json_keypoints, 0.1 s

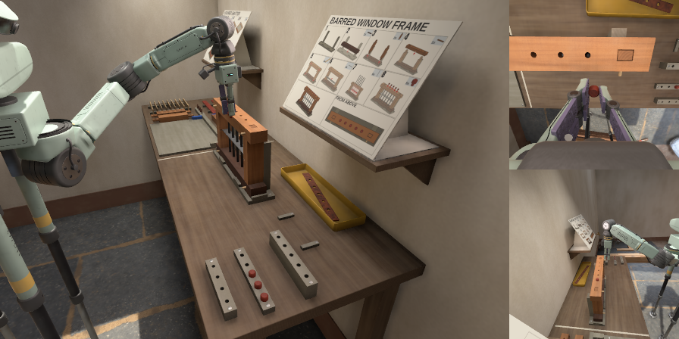R 743 79 314, 7 -1 -100, 0 -100 1, 17. Base. Camera 444 -871 622, 33 81 -48, 93 -38 0
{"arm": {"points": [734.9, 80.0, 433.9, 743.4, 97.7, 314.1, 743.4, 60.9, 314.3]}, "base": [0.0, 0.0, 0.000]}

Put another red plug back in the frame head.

{"arm": {"points": [756.9, 132.9, 431.0, 763.3, 148.9, 311.2, 763.6, 117.8, 311.1]}}
